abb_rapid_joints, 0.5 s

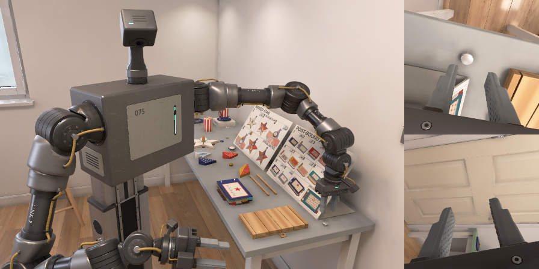R joints -2 25 -21 131 -24 -28 117, 463 -88 196, 72 68 -16, 5 18 98, 43. L joints 93 49 -123 76 -60 9 -93, 545 480 80, 0 0 -100, -54 -84 0, 34. Torso joints 794. Base. Camera 803 -574 731, -61 72 -34, 76 65 1
T_ROB_R: MoveAbsJ [-1.9,25.2,-21.3,130.5,-24.1,-28.0,117.0], vmax, fine, tool0;
T_ROB_R: g_MoveTo 43.2;
T_ROB_L: MoveAbsJ [92.8,48.6,-123.1,76.2,-60.0,9.0,-93.5], vmax, fine, tool0;
T_ROB_L: g_MoveTo 34.1;
Set_torso [793.9];
Set_base [0.0,0.0,0.0];

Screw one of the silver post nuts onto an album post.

T_ROB_L: MoveAbsJ [87.5,47.0,-123.4,71.1,-55.7,9.2,-95.6], vmax, fine, tool0;
